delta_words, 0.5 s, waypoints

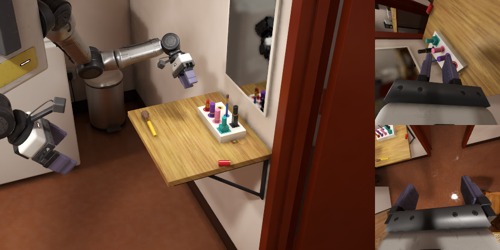R -270 697 866, 62 74 28, 38 4 -93, 94. L 18 1006 1675, 44 61 -66, -45 79 43, 26. Base. Camera 2016, 0 58 81, 100 -1 0

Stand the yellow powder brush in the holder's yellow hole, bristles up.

R right 0 L left 96 down 25 away 3 tipaway 26 cw 36 tipright 25 B500500500
